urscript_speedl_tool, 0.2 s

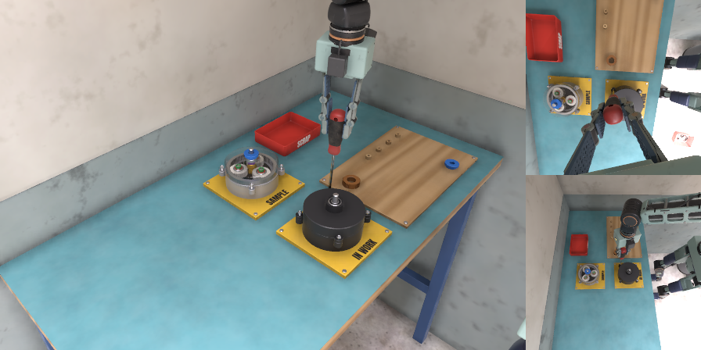R 148 488 817, 0 100 0, 90 1 -43, 31. Base. Camera 1583, -1 60 80, 100 1 0

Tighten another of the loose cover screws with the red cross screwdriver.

speedl(in_tool([-0.002, 0.005, 0.000, 0.01, 0.00, 2.15]), a=5)
rq_move(255)
set_base([0.000, 0.000, 0.00])
